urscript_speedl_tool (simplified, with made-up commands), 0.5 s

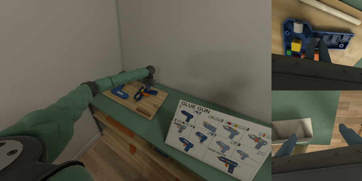R 721 313 272, 0 100 0, 94 0 -34, 110. L 119 636 760, 0 100 0, 88 0 -47, 11. Base. Head 20 40. Camera 1480, 0 65 76, 100 1 0

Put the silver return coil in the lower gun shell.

right: speedl(in_tool([0.000, 0.000, 0.000, 0.00, 0.00, 0.00]), a=5)
right: rq_move(0)
left: speedl(in_tool([0.000, 0.000, 0.023, 0.00, 0.00, 0.00]), a=5)
left: rq_move(236)
set_base([0.000, 0.000, 0.000])
set_head([0.00, 0.00])
